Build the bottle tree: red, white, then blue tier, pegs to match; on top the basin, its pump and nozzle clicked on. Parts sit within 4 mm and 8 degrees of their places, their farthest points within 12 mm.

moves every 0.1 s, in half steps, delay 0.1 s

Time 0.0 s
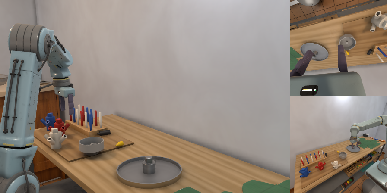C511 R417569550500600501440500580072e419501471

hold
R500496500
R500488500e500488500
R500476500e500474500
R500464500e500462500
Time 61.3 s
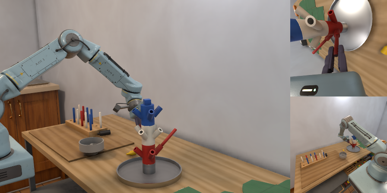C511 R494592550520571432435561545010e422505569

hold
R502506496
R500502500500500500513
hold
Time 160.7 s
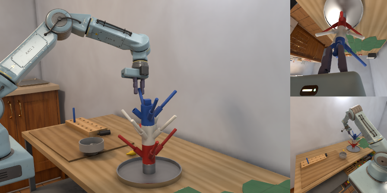C511 R495555552501592461588518544023e418486554

R501498501
R504486507
R504472516
R498456527501500501500
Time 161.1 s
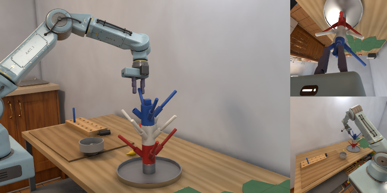C511 R495554552501592461588518544023e418486554

R491450539
R470458564506500503500
R450474587510498504500
R434492599513498505500
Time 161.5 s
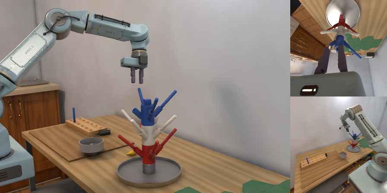C511 R492544561500593463588518545023e415485555

R427508603513498505500
R424518603514498506500
R423524599515498507500
R423530596518498507500
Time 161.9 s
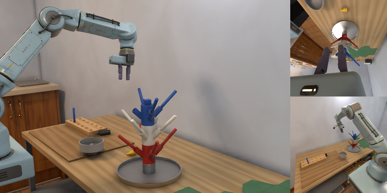C511 R477545584497596472586516548023e407483561

R424534597520498509500
R426534596520496509500
R423538596520496509500
R423538593521498508500
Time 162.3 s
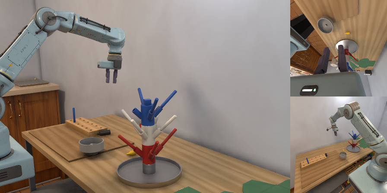C511 R460552605492599486584515552023e400483566

R422540595521498508500
R426542590521496508500
R426544590521496508500
R425544592521498508500
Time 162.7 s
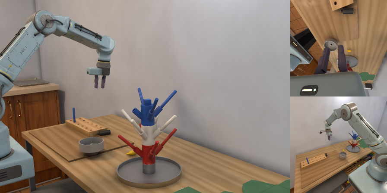C511 R443561626486599501582511556023e395485571

R425546592521498508500
R427546589520498506500
R427548589518496505500
R426550590518496505500
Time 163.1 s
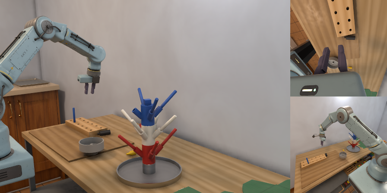C511 R426571646480597515581507558023e391490578

R427554589518498505500
R427558589517498503500
R430558583514498503500
R438558574513498505500
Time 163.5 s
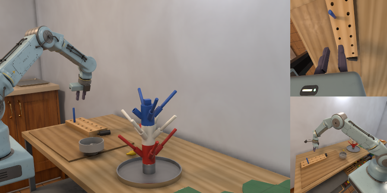C511 R410583666477593527580502561023e386500587

R449558563510498502500
R468554542506500500500
R480550528
R488538514503500500500
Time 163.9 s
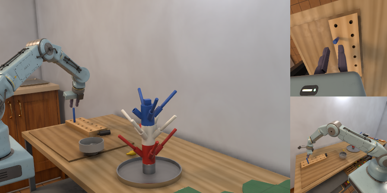C511 R398596680475591533579500561023e383513595

R487530510
R493516504
R499506501
hold
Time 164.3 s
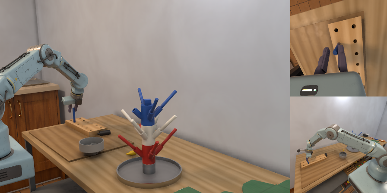C511 R395602682475591534579499561023e382518598

hold
R501500499500500500477
hold
hold
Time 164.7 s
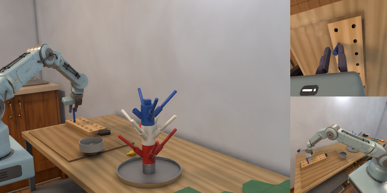C511 R396602682475591534579499561016e382518598

hold
hold
hold
R500498500
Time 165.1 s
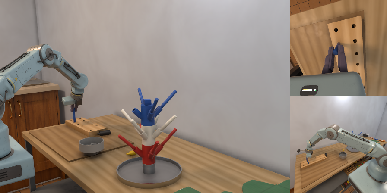C511 R396602682475591534579499561010e382518598

R499484501
R499466501
R501448501
R507436496500500497500
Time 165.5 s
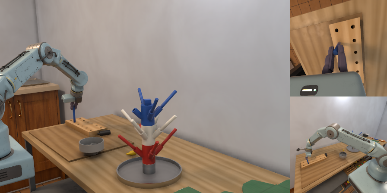C511 R395597682475591534579499561010e382516597

R526430478502498493500
R545424457503494489500
R565432438503492486500
R574446424503492483500
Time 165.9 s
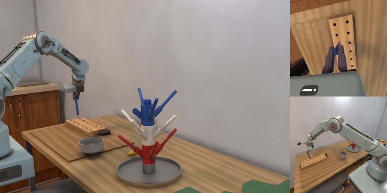C511 R403581676479591535577493563010e382504591

R577454412505492482500
R575460408505490479500
R571466407503488477500
R570468402502488476500
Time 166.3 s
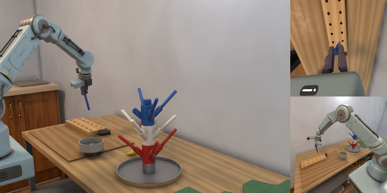C511 R419572656491592537570479568010e386488578

R569468398502488476500
R566470398502488473500
R562472397502490473500
R556472396501490475500
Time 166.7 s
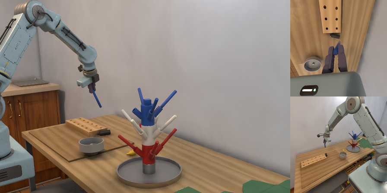C511 R434565634505592539558465574010e388475562

R555472392501488475500
R550474391501488475500
R549472389499490476500
R545472388499492479500
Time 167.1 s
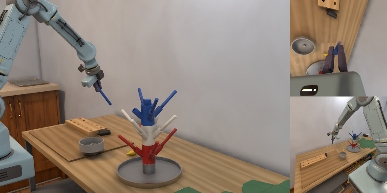C511 R446559610520589541543455578010e389465545

R541474386499492482500
R539472385499492482500
R533472385499494484500
R529474386497496489500
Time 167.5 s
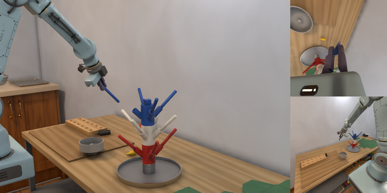C511 R455552584530586542532450580010e388459528

R528472382499498493500
R525472382
R521474380
R517476382
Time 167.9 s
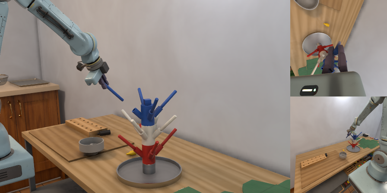C511 R460546558533585542528449581010e383455515

R515476383
R514478381
R514482390
R513488404
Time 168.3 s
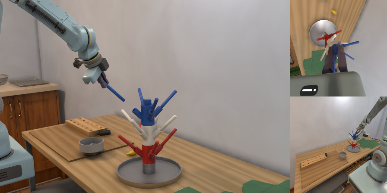C511 R464541529533585542528449581010e378454506

R518502430
R523514458
R524520485
R520520500
